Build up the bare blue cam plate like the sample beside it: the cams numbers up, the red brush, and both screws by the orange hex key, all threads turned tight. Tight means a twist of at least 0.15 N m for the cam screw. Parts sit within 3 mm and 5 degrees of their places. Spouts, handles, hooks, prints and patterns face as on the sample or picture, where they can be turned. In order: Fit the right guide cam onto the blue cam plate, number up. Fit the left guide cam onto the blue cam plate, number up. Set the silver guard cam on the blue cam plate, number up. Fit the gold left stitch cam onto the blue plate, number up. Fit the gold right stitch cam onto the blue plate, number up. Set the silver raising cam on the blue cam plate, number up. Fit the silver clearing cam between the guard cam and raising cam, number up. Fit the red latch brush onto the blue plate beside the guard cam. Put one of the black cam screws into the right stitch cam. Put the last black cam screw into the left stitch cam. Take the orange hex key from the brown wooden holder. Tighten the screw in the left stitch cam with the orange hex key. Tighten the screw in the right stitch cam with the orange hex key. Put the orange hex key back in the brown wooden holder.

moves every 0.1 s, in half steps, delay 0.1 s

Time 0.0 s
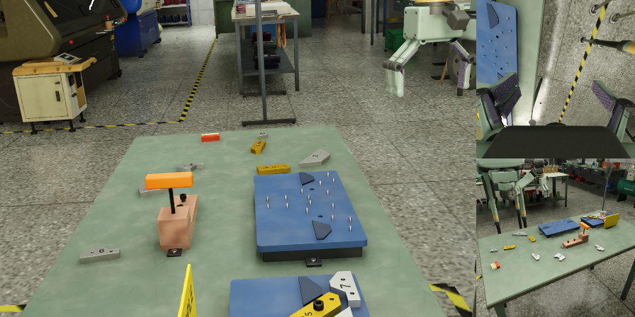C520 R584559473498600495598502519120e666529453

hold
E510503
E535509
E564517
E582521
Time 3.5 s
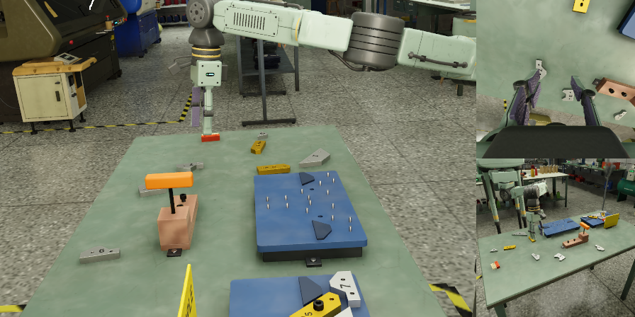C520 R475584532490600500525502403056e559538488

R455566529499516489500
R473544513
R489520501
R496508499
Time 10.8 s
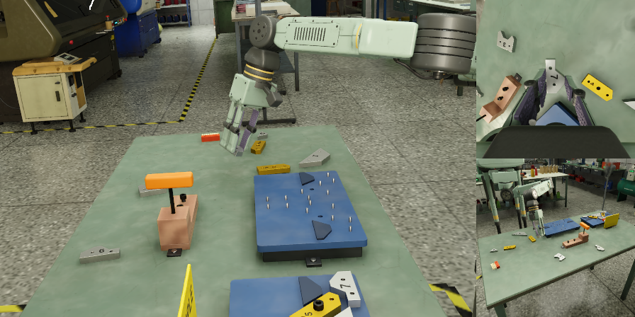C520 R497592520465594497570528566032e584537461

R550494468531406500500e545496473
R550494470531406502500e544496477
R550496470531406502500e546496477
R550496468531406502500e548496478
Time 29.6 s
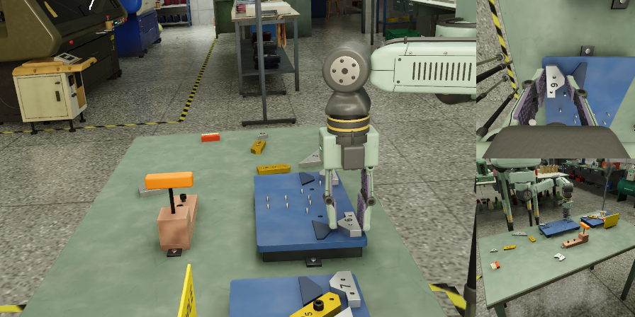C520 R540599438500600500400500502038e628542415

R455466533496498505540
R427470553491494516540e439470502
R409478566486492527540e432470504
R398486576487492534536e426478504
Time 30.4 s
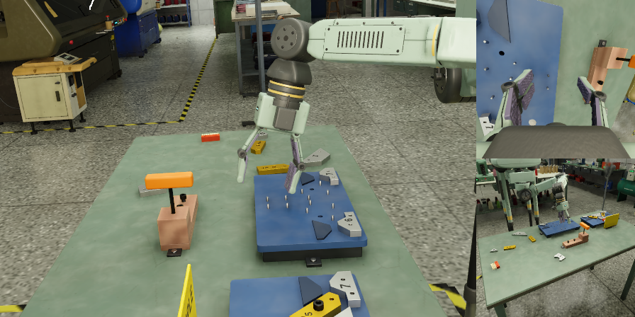C520 R505591464471595489405470493081e600534417

R397506579510492509500e389510534
R394508583510492507500e389512542
R395510581511490505500e392512551
R395512579512490495500e386514566
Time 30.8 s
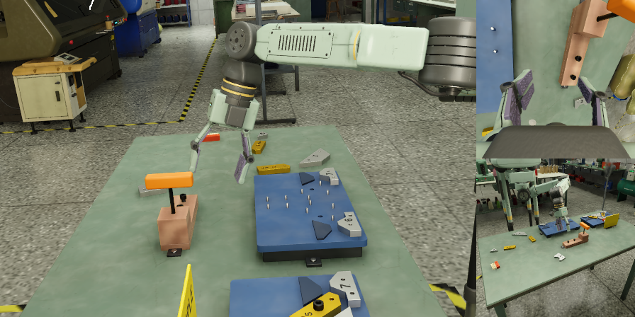C520 R483592481467594494407467484081e575535425

R400514576511492482500e381518583
R407516572508492471500e378520603
R418518564505492466500e386522618
R423518562503494468500e400524628
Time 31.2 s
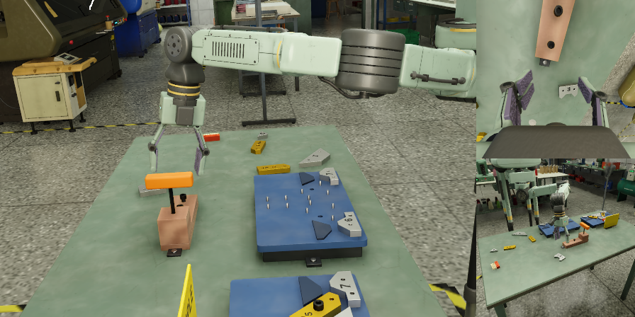C520 R462595497484599499404484476081e549539443

R425524560501496475500e415528634
R439524549500498485500
R463518529499498496500
R483510510
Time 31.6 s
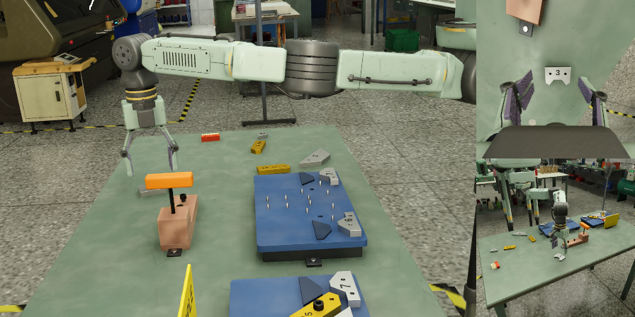C520 R449599509500600500404500473081e531544471

hold
R498504499
hold
hold
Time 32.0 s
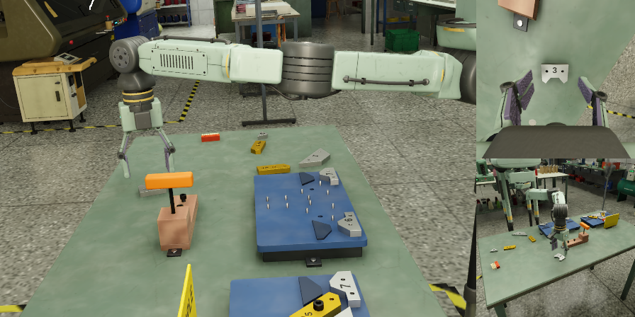C520 R446600510500600500404500473081e529545474

hold
hold
R502512499
R505526497
R503538497
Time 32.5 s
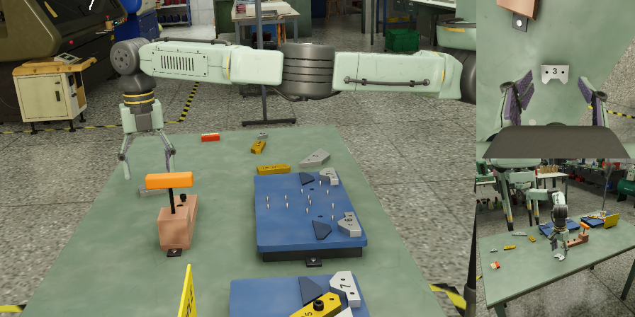C520 R447602510500600500404500473081e529546474

R500538500500500500465
R499528502
R502516501
hold
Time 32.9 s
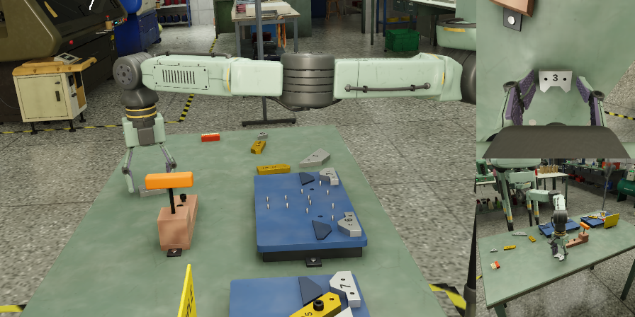C520 R447609510500600500404500473071e529550472

hold
R500500500
hold
hold
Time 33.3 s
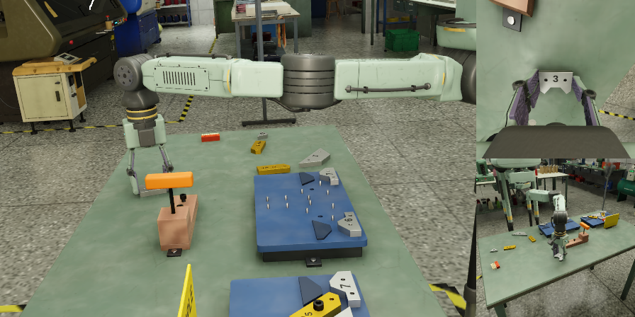C520 R447609510500600500404500473057e529550472

hold
R502488499500502500500
R505474495501506502500e508482486
R518458486501518513500e524466451
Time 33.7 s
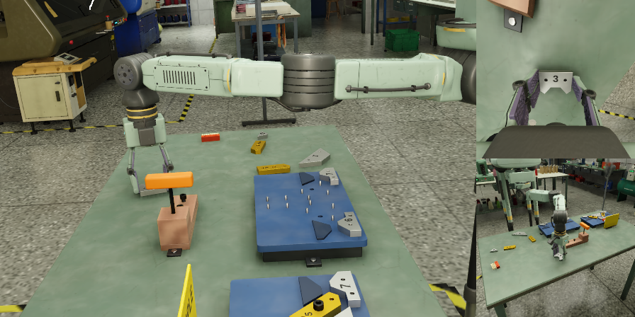C520 R447609510500600500404500473057e530550472

R534452476498530522500
R549454466495540532500
R559460460492546537500
R572468456487556532500
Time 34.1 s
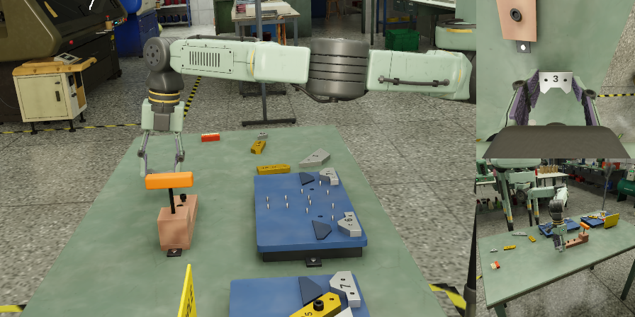C520 R456599504479598499402479498057e539542455

R592470445476572520500e601470404
R607476436468584510500e603468419
R609482435465588499500e599474434
R608488432463588490500e596482446
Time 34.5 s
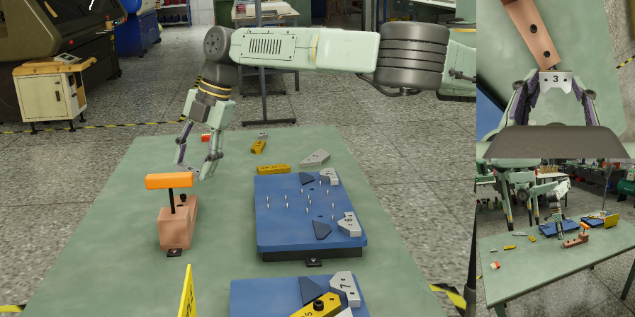C520 R476593491464593498421471554057e561536433

R610494431464588482500e594488453
R612500431473586472500e585498461
R607504436485578458500e564504472
R597508444496564453500e543514481
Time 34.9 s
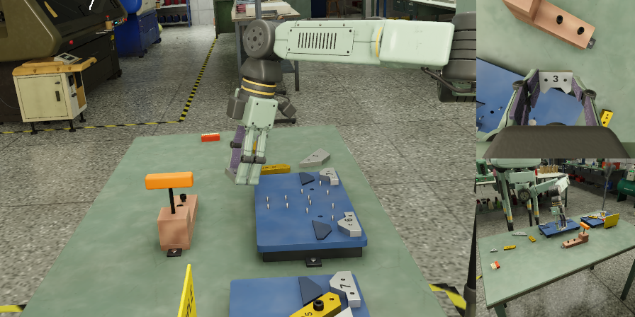C520 R500592476476597496469497595057e582534422

R584514451502548461500e540520482
R567514460503534474500e537516485
R544510475502518486500
R522506487
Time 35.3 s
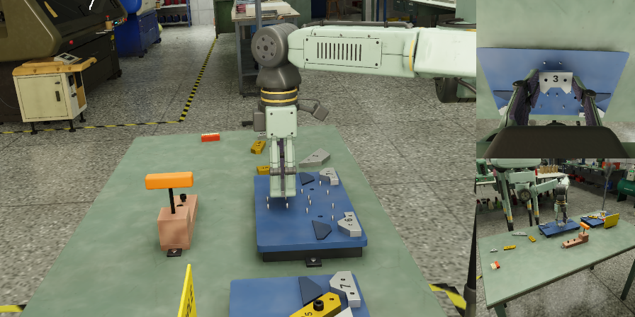C520 R517595467499600500501500600057e593537418

R507504496
R500502500
hold
R500500500
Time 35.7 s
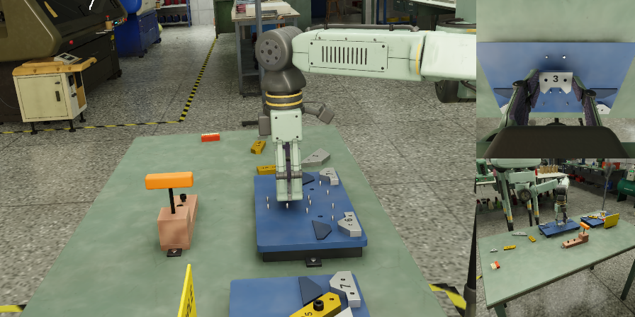C520 R518596466500600500502500600057e595538417

hold
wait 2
R500504500
R500510500
R500512500
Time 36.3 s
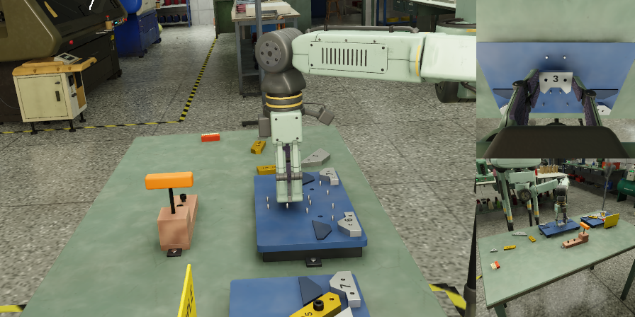C520 R519597466500600500502500600057e595538417

R500512500
R500516500
R500520500
R500526500
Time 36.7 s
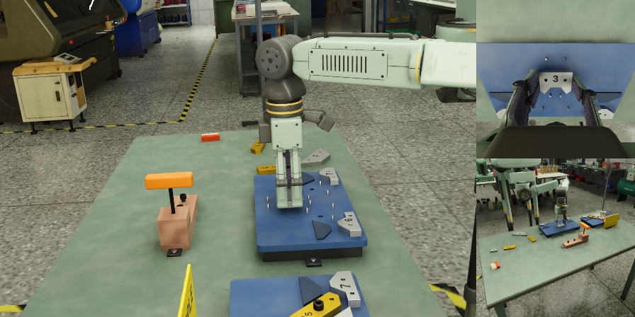C520 R518600466500600500502500600057e594540417

R500532500
R500528500
R500526500
hold
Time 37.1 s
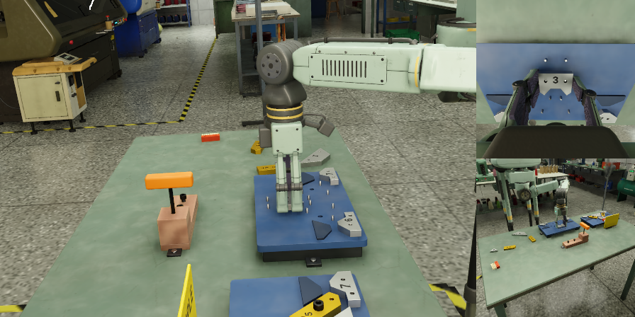C520 R518602466500600500502500600058e594541416

hold
R500512500e500500500
R500506500500500500510e502496501
R500504500500500500505e502496501
R500502500
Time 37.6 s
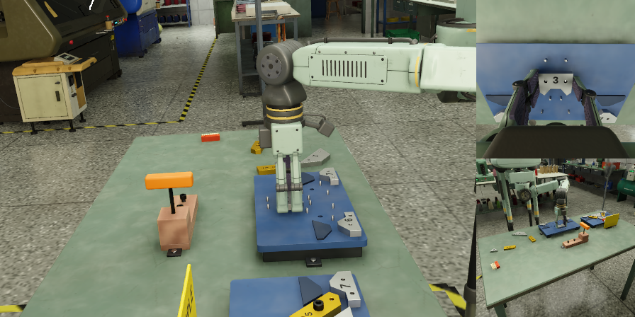C520 R518602466500600500502500600058e594541417

R500500500
hold
hold
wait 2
R500488500
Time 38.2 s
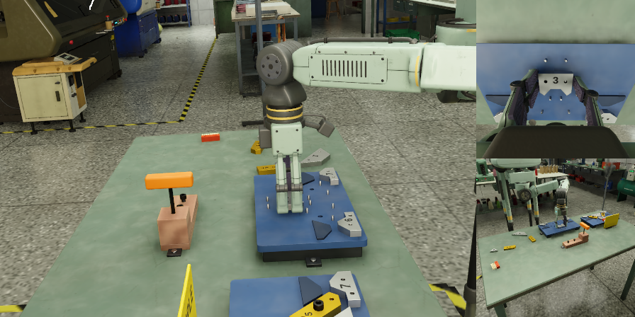C520 R518602466500600500502500600062e594541417

R501474504499500502489
R499462525497498510500
R496458553495496517500
R492464587495496526500e480466513
